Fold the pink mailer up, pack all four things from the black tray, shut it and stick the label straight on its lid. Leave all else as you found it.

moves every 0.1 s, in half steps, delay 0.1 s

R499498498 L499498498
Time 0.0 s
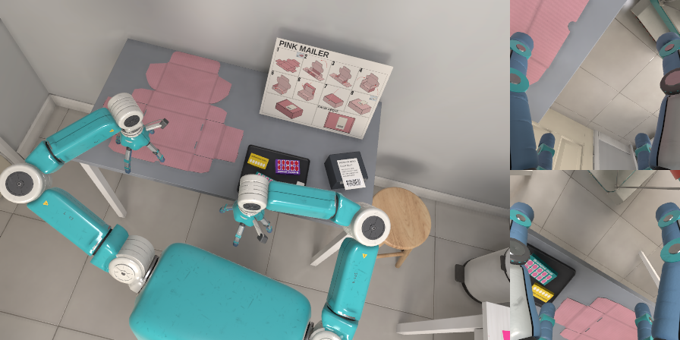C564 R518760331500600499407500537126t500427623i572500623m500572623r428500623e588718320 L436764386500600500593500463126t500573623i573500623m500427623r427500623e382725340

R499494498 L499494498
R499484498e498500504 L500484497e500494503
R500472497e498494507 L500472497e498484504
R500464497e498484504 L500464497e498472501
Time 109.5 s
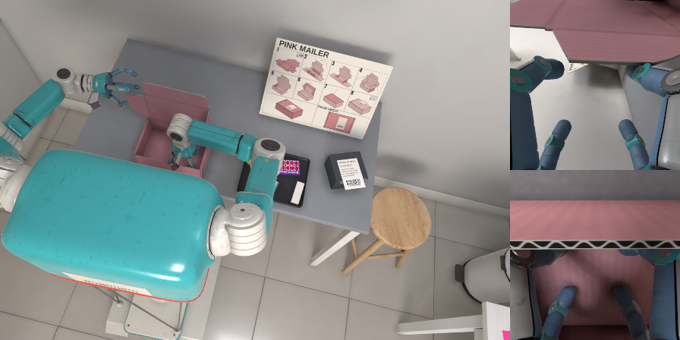C564 R466813404499600500446500584059t500463623i536500622m500536623r463500622e533751378 L421773447600507498493568427075t500544623i544500623m500456623r456500623e336762384

L504496442499510498500e479504476
Rt500500501i502500501 L514496445499514498500
Ri502500502 L533496460500520500500t500503501
L552498476500522500500t500504501
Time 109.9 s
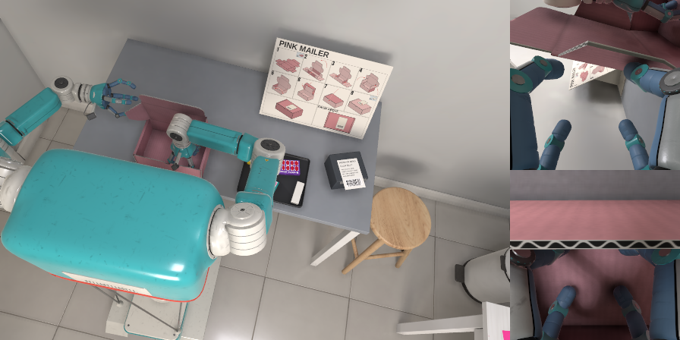C564 R466813404499600500446500584059t500463623i536500622m500536623r463500623e533750378 L422773435599507490488568428073t500542623i544500623m500456623r456500623e331763379

Rm500503501 L564498492500516500500t500505501
L564500505t500501500i499500500m500501500r501500500
L543500508500502500500t500494499i492500499m500508499r508500499
Ri503500502 L521502504t500485498i481500497m500519497r519500497
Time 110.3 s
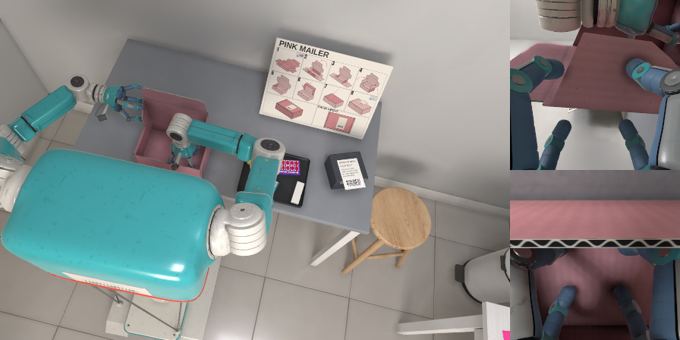C564 R466813404499600499446500584059t500463623i536500623m500536623r463500623e532750378 L434773432597507479480569430076t500545623i544500623m500456623r456500623e340764385

Rr499500502 L510504503t500476494i468500490m500532491r532500490
L508504504t500468487i456500479m500540481r540500480
Rm500504502 L508506504t500481492i467500486m500524489r525500488
L507504502t500513505i514500506m500480507r483500506
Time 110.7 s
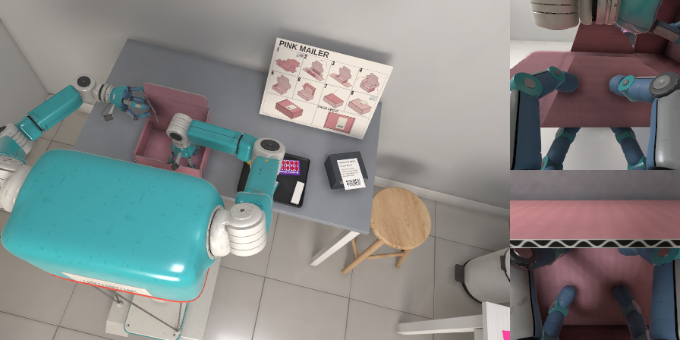C564 R465813404499600499446500584060t500463623i536500623m500536623r463500623e532750378 L437774433597507479479569430024t500521618i521500617m500483616r481500617e343765386

Ri504500502r499500501 L506504501t500521510i526500511m500468512r472500511
R502520499499500498500m500504501 L508504501t500515507i527500510r471500510
L508502504t500504502i518500504m500492502r486500503
Ri505500502 L508502504t500497501i504500501m500506500r504500500
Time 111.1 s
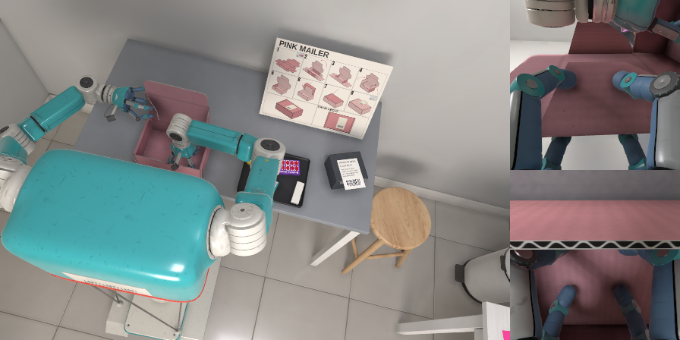C564 R465813404500600500446500584059t500463623i536500623m500536623r463500623e532750378 L439775433597507479480569430054t500532623i535500624m500464624r465500624e344765386

L508504504t500495499i486500497m500514497r514500497
L505504504i483500496m500511497r514500497
L504502502t500495499i483500496m500509497r512500497
Ri506500502 L502504503t500496499
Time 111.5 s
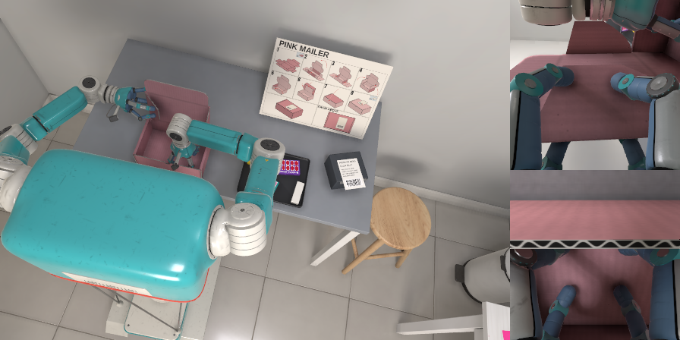C564 R465813404500600500446500584059t500463624i536500623m500536623r463500623e532750378 L440776433597507479480569430041t500527622i529500623m500473622r473500622e346766387

L504504505t500495499i491500497m500506498r507500498
Rt500500499m500505500 L505504504t500495499i491500497m500507498r507500498
Rr499500500 L504504502t500495499i491500497m500508498r507500498
L502504503t500495498i490500497m500508498r508500497
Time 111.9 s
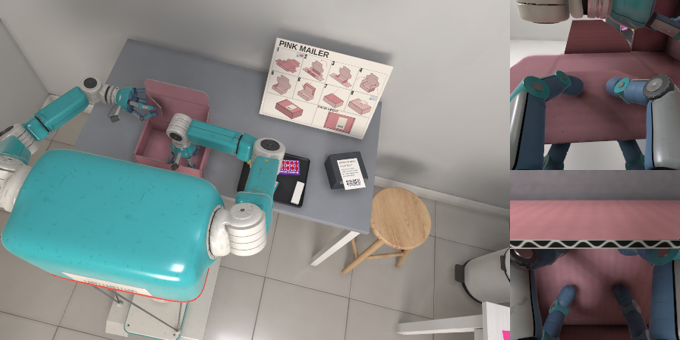C564 R465813404500600500446500584060t500463623i536500623m500536623r463500623e532750378 L441777434597507479480569430031t500522621i522500621m500478620r479500621e347766387

L502502503t500494498i490500497m500509498r509500497
Ri507500502m500503501 L504502502t500494498i490500496m500509497r509500497
Rt500500501i508500502 L504504502t500495499i490500496m500508497r509500497e501498504
L504504502t500495499i489500496m500508497r509500497
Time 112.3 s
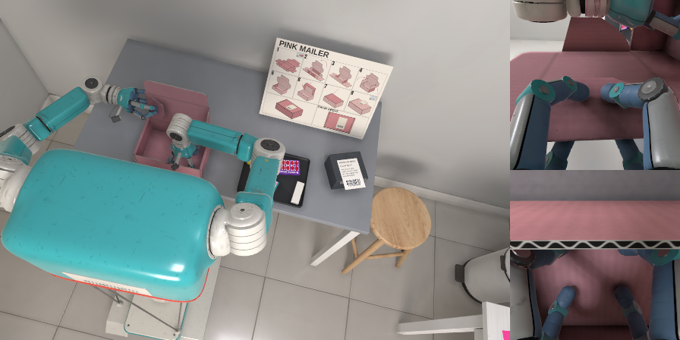C564 R465813404499600500446500584061t500463623i535500623m500538623r463500623e532751378 L442778434597507479480569430017t500515619i515500619m500485619r485500619e348766387

Lt500495499i489500496m500508497r509500497
Rm500502501 Lt500495498i487500494m500509496r510500495
Ri509500502 Lt500494497i486500493m500510495r511500494
L503500500t500494497i485500492m500511494r513500493
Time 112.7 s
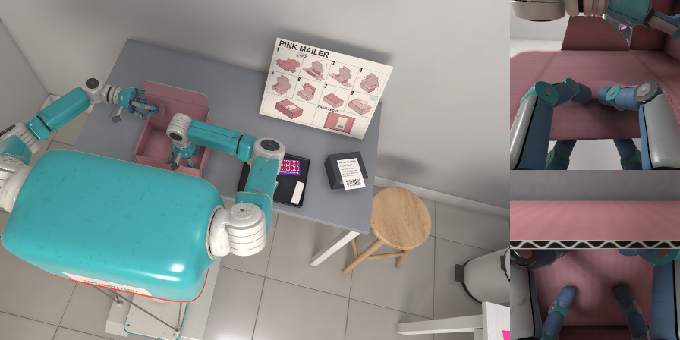C564 R465813404499600499446500584061t500463623i535500623m500538623r463500623e532751378 L442778434597507479480569430011t500512619i514500620m500488619r488500619e348766388

Rr500500501 Lt500493496i484500491m500512493r514500492
Ri510500502 Lt500495497i487500493m500510494r511500494
Rm500501501 L500498500t500498499i495500498m500503498r504500498
Lt500501500i501500500m500499500r499500500
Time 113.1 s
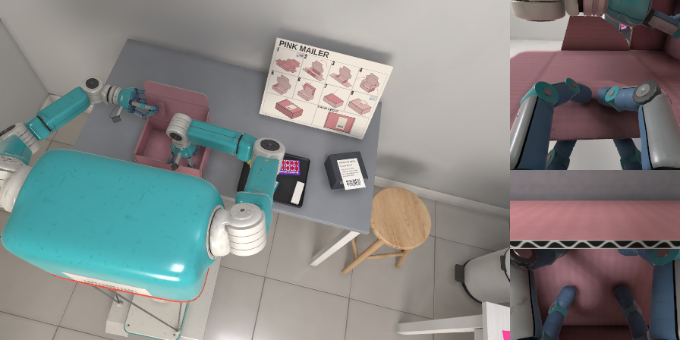C564 R465813404499600499446500584061t500463623i536500623m500538623r463500623e532751378 L442778434597507479480569430010t500512619i514500620m500488619r488500619e348766388

L499496498t500502500i502500500m500498500r498500500
Ri511500502 L497496500t500504500i504500500m500497500r496500500
Rr500500501 L496496501t500504500i505500500m500496500r496500500
L496496501t500517503i517500503m500483503r483500503
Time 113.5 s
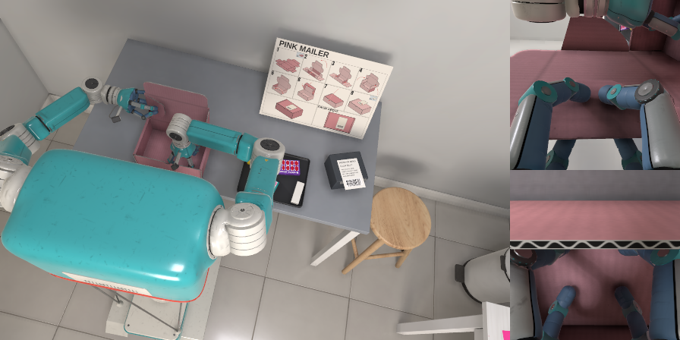C564 R465813404500600500446500584061t500463623i536500623m500538623r463500623e532751378 L442778434597507479480569430015t500514619i515500620m500486619r485500619e347766388

Rm500500501 L496496501t500526503i530500502m500469503r470500503
Ri512500502 L497496500t500525503i536500501m500466502r468500502
L497496500t500516501i532500498m500480501r481500501
L491496502i522500497m500493500r493500500
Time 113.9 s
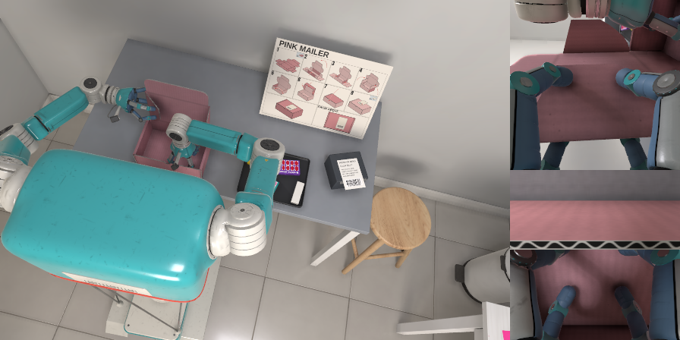C564 R465813404500600500446500584061t500463623i536500623m500538623r463500623e532751378 L441777434597507479480569430063t500538623i541500623m500461622r461500623e346766387

Ri513500502r500500501 L465498506t500504500i501500500
L436498511i490500502m500501501
Rt500500499m500499501 L421498511i487500503
L427496509e464484489
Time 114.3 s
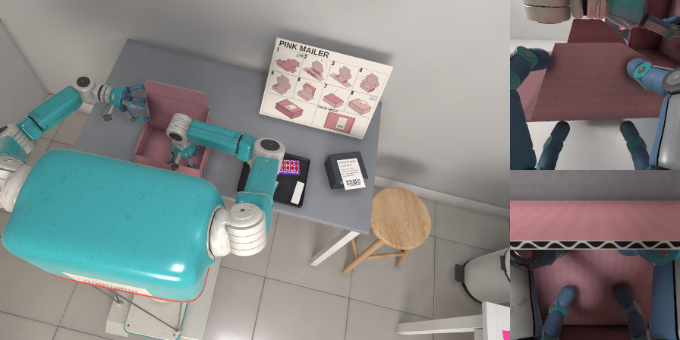C564 R465813404500600500446500584061t500463623i536500623m500538623r463500623e532751378 L433776435597508479480569430079t500546623i555500622m500454623r454500623e342765386

L456496508e479488496
Rt500500501i514500502 L484498505i498500500e494496499
R503520498t500500501 L500500503499500498500e500502500
Rm500499501
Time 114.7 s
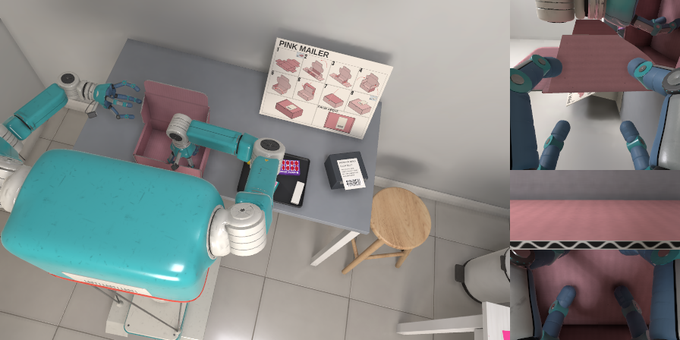C564 R465813404499600500446500584060t500463623i536500623m500537623r463500623e532750378 L423776436597508479480569430079t500546623i546500623m500454623r454500623e337763384

Lt500499500
hold
hold
hold
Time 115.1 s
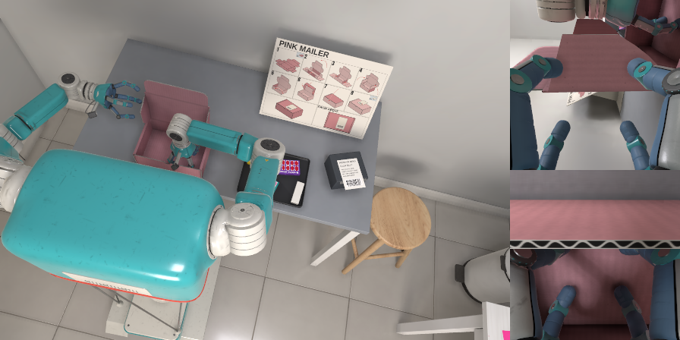C564 R465813404499600500446499584060t500463623i536500623m500537623r463500623e532751378 L423776436598507479480568430078t500546623i546500623m500454623r454500623e337763384

L500500503
hold
Ri514500503
hold
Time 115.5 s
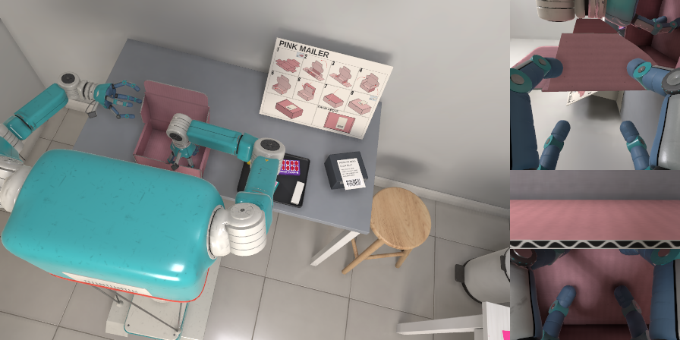C564 R465813404499600500446499584060t500463623i536500623m500537623r463500623e533751378 L423776436598507479480568430078t500545623i546500623m500454623r454500623e337763384

hold
Rm500499500 L486474505527506512500t500492500i492500500m500508500r509500500
Ri515500502r499500500 L474448509555510527500t500488500i488500500m500512500r512500500
L470436510564510532500t500488500i488500500m500512500r512500500
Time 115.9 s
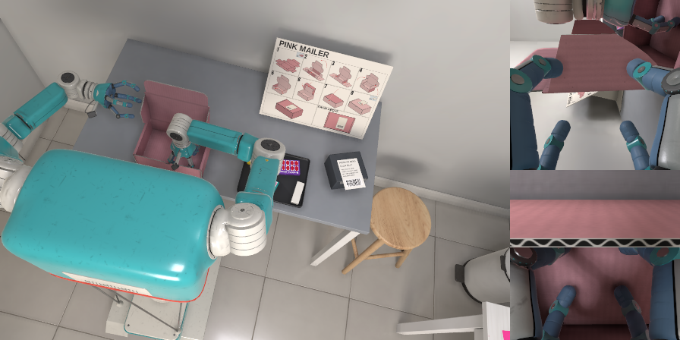C564 R465813404499600500445499584060t500463623i536500623m500537624r463500623e533751378 L422774436597512478476573436075t500544623i545500623m500455623r455500623e336761385

L472438509563512531500t500488500i488500500m500512500r512500500
L484438509560518530500t500489500i487500500m500512500r512500500
L499436508559524529500t500499500i497500499m500503499r503500500e491426534
L518436507556530528500t500491497i486500495m500514495r513500496
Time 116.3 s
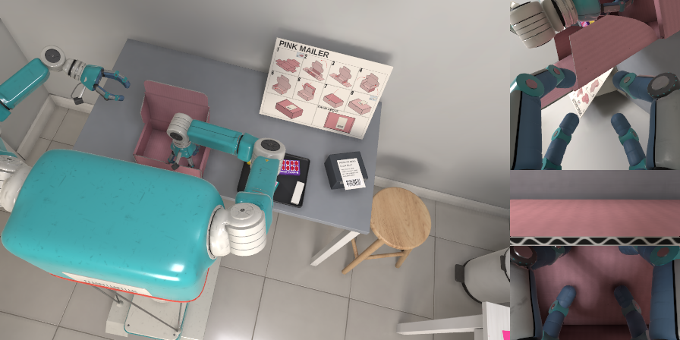C564 R465813404499600499445500584060t500463623i537500623m500537623r464500623e533751378 L416760439586548482449585484042t500527623i528500624m500471623r471500623e327741392

L530436507554534529500t500497500i496500500m500504500r503500500
L538434507554536529500t500492498i489500497m500511497r510500497
Rm500498500 L538434504553536528500t500484493i477500489m500522489r523500489
Ri515500502 L535436504552536529500t500498499i496500499m500503499r503500499
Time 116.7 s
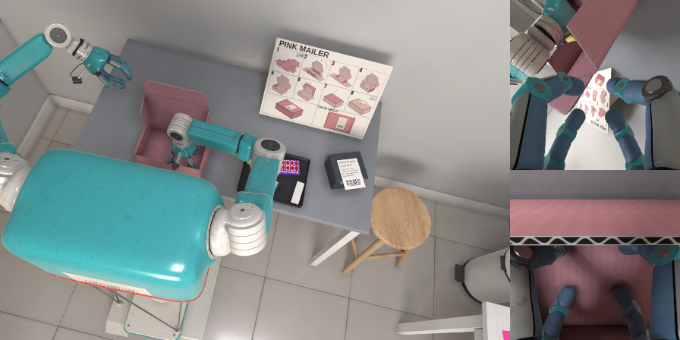C564 R465813404499600499445500584060t500463623i537500623m500537623r464500623e533751378 L421748440571569486435571527031t500523622i521500622m500478622r477500622e333730401

Rt500500499i515500501 L541440502552538529500t500506503i509500504m500492504r493500504
L571462492545538526500t500510505i515500507
Rr498500501 L602486479535536526500
L618498474532536526500
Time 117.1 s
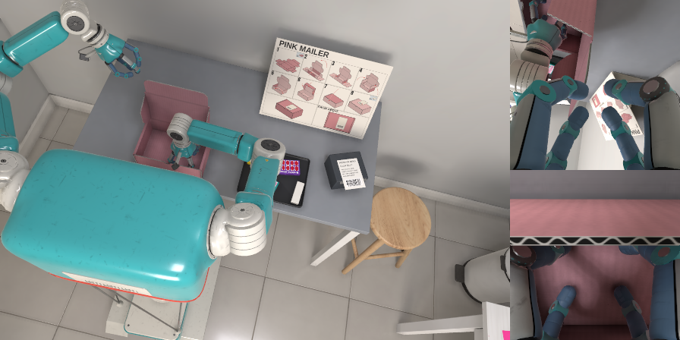C564 R465813404499600500445500584060t500463623i537500623m500537623r464500623e533751378 L432737440551586498437539567029t500522622i520500622m500480622r480500622e346718410

Rt500500501 L611500475531536524500
L567500483519522516500
L521500494
hold
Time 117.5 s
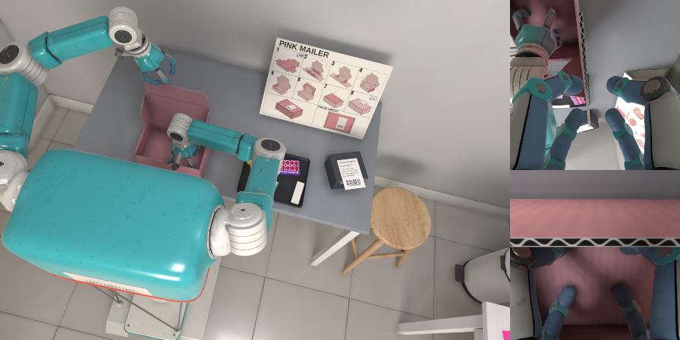C564 R466813404499600500445499584060t500463623i537500623m500537623r464500623e533751378 L453737436536593506450514586034t500523623i523500623m500477623r477500623e368711416

Ri514500502
Rm500499500r497500501 L500500500
L497518500
Ri513500502 L496536498
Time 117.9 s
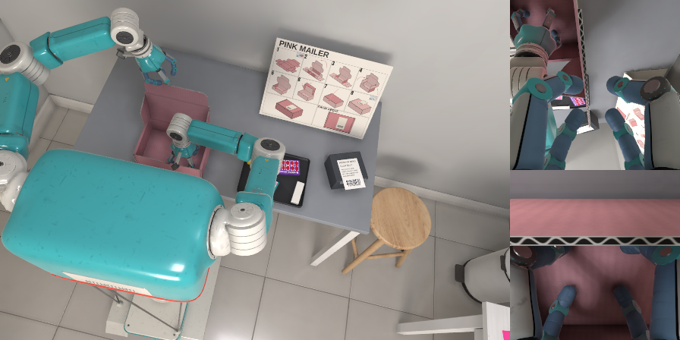C564 R465813404499600500446500584060t500463623i538500623m500537623r464500623e532751378 L453737436536593506450514586034t500523623i523500623m500477623r477500623e368711416

L496546495
L496544495t500496500i496500500m500504500r504500500
Rr496500501 L498526497t500495500i495500500m500505500r505500500
Lt500495500i495500500m500505500r505500500
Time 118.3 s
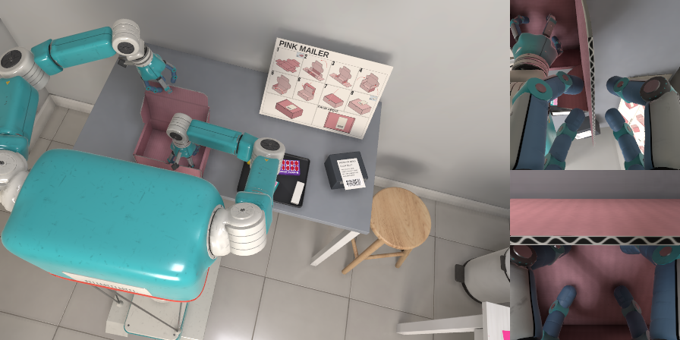C564 R465813404499600500446500584060t500463623i538500623m500537623r464500623e532750378 L452746435536593506450514586033t500523623i523500623m500477623r477500623e366717416

Ri512500503 L500500500t500495500i495500500m500505500r505500500
Lt500495500i495500500m500505500r505500500
Lt500495500i495500500m500505500r505500500
Lt500495500i495500500m500505500r506500500
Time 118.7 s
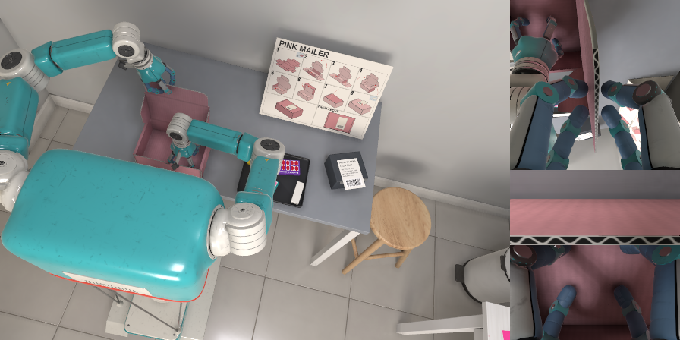C564 R465813404499600499446500584060t500463623i538500623m500537623r464500623e532750378 L452747435536593506450514586020t500516623i517500623m500483623r483500623e366717416

Rm500499501 Lt500495500i495500500m500505500r506500500
Rr495500502 Lt500495500i494500500m500506500r506500500
Ri511500503m500500501 Lt500495500i494500500m500506500r506500500
Ri511500502 Lt500495500i499500500m500506500r506500500
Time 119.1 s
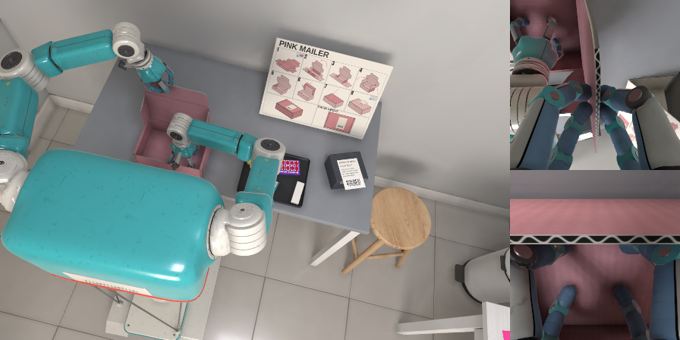C564 R465813404499600499446500584059t500463623i538500623m500536623r464500623e533751378 L452747434536593506450514586009t500510623i512500624m500488624r489500624e366717416

Lt500496498i493500496m500506497r507500496
Rr495500501 Lt500488492i480500487m500518488r518500487
Lt500481486i470500478m500528478r528500478
Rm500501500 L499498498503500498500t500479485i469500476m500529476r530500476
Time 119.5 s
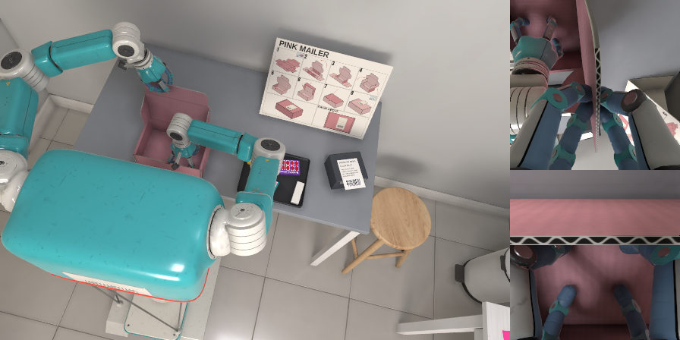C564 R465813404499600500446500584059t500463623i537500623m500536624r464500623e533751378 L452747434536593506450514586003t500508623i510500623m500491624r492500623e366717416

L496502491524500495500t500480485
L494508482546500491500r528500477
Rm500501500 L494514485553500488500i471500477
Ri510500502r494500501 L496522495555498487500t500481486
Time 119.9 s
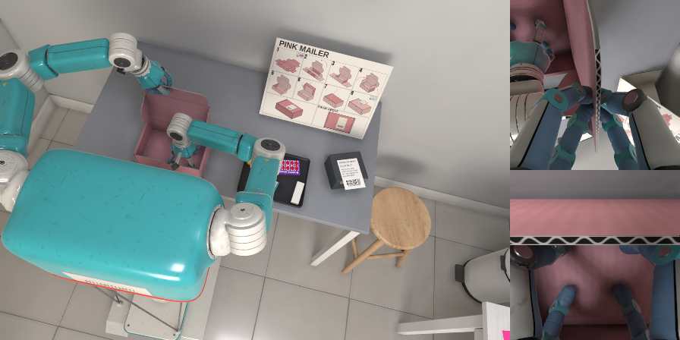C564 R465813404499600500446500584059t500463623i537500623m500536623r464500623e533751378 L452748432540588526451497587001t500507622i509500623m500492623r492500623e360719414

L497530502556498488500
L497534502556500488500
Rt500500499 L499540508556498488500
Rm500501500 L500546517553498488500
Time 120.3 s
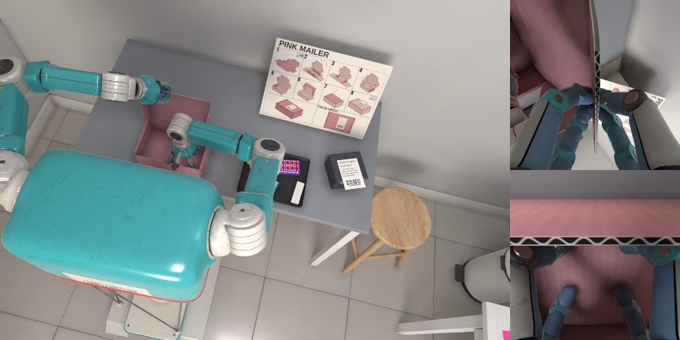C564 R465813404499600500446500584059t500463623i537500623m500536623r464500623e532751378 L452751432547569555450470581001t500507622i508500622m500492623r493500622e356724413

L502550523553498488500
L503554528552498489500
Rt500500501 L505558534543498490500
Rm500501500 L506562541532498493500i473500479
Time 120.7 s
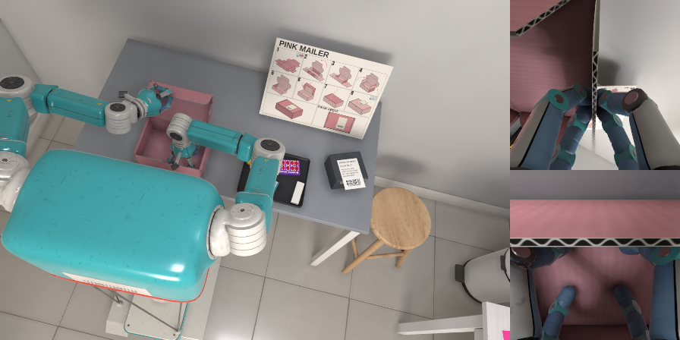C564 R465813404499600500446500584060t500463622i537500623m500536623r463500623e532751378 L453760437552533578445443561001t500507622i508500622m500492623r493500622e355742407

L506564541525498494500
L506566538521498494500
Rm500501500 L505568534518500497500
L504564529513500498500e512534483
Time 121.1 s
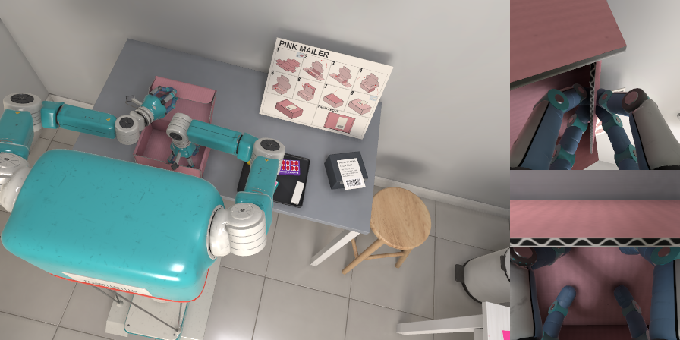C564 R465813404499600499446500584060t500463623i537500623m500537623r463500623e532751378 L455769445553515583442435549001t500507622i508500622m500492623r493500622e356750403

L502546516
L497518500
L493480478485500504500
L490448460473500508500
